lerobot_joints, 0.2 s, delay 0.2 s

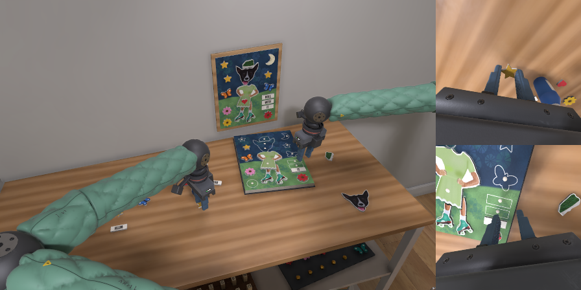R joints 95 39 -100 107 -91 76 54, 762 -95 58, 7 8 -99, 24 -97 -6, 32. L joints 111 60 -119 118 94 -76 -16, 673 324 58, 0 0 -100, 95 32 0, 28. Torso joints 555. Base. Camera 5 417 835, 76 -19 -63, -29 -96 -7
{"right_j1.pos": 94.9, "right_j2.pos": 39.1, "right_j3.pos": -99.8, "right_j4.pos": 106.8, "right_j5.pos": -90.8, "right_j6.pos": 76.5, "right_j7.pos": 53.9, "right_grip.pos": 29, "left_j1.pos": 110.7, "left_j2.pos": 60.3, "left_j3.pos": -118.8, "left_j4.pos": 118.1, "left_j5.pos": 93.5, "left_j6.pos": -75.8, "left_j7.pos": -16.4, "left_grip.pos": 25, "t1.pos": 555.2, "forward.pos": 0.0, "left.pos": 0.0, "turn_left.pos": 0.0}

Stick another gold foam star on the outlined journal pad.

{"right_j1.pos": 94.3, "right_j2.pos": 44.9, "right_j3.pos": -99.2, "right_j4.pos": 108.3, "right_j5.pos": -92.1, "right_j6.pos": 73.8, "right_j7.pos": 36.9, "right_grip.pos": 29, "left_j1.pos": 108.2, "left_j2.pos": 48.7, "left_j3.pos": -116.6, "left_j4.pos": 112.2, "left_j5.pos": 96.2, "left_j6.pos": -73.9, "left_j7.pos": -9.8, "left_grip.pos": 20, "t1.pos": 556.0, "forward.pos": 0.1, "left.pos": 0.0, "turn_left.pos": 0.0}
